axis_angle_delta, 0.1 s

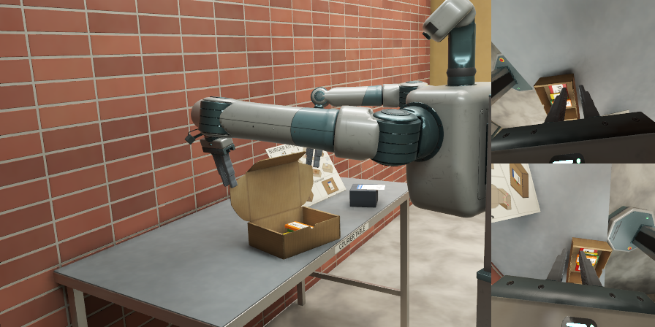R 743 -163 238, -4 26 -96, -100 0 4, 30. L 743 226 241, -4 -26 -97, 100 0 -4, 30. Base. Camera -590 1128 624, 79 -58 -20, -60 -80 -6

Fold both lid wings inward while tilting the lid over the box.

right position: -0.2 0.6 -1.9; rotation: -0.05 -0.98 -0.17 0.1
left position: -0.1 -0.5 -2.1; rotation: 0.44 -0.88 0.19 0.1
base: 0.0 0.0 0.0
